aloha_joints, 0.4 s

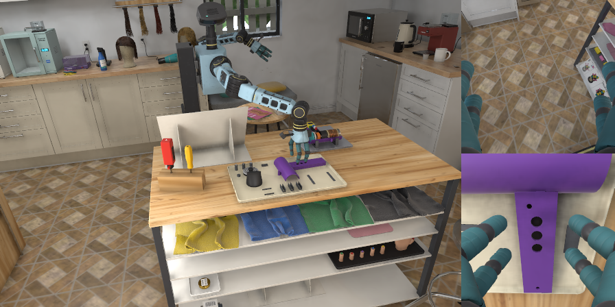R joints 114 92 -131 62 -83 75 57, 322 -689 62, -1 0 -100, -2 100 0, 55, tips 19 -36 131, 19 35 131, -19 35 131, -19 -36 132. L joints 81 99 -64 139 -100 52 -60, 463 276 315, 75 -25 -61, -32 -95 0, 112, tips 19 66 131, 19 -66 131, -19 -66 131, -19 66 131. Torso joints 686. Base. Camera -185 -1964 793, 13 88 -46, 98 -18 -6
[1.411, 1.725, -1.112, 2.430, -1.738, 0.912, -1.050, 1.00, 0.019, 0.066, 0.131, 0.019, -0.066, 0.131, -0.019, -0.066, 0.131, -0.019, 0.066, 0.131, 1.982, 1.614, -2.282, 1.075, -1.446, 1.301, 1.001, 0.49, 0.019, -0.036, 0.131, 0.019, 0.035, 0.131, -0.019, 0.035, 0.131, -0.019, -0.036, 0.132, 0.686, 0.000, 0.000, 0.000]

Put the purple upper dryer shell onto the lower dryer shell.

[1.410, 1.723, -1.112, 2.429, -1.738, 0.913, -1.050, 1.00, 0.019, 0.066, 0.131, 0.019, -0.066, 0.131, -0.019, -0.066, 0.131, -0.019, 0.066, 0.131, 1.887, 1.541, -2.362, 1.010, -1.301, 1.180, 0.961, 0.49, 0.019, -0.036, 0.131, 0.019, 0.036, 0.131, -0.019, 0.036, 0.131, -0.019, -0.036, 0.132, 0.686, 0.000, 0.000, 0.000]
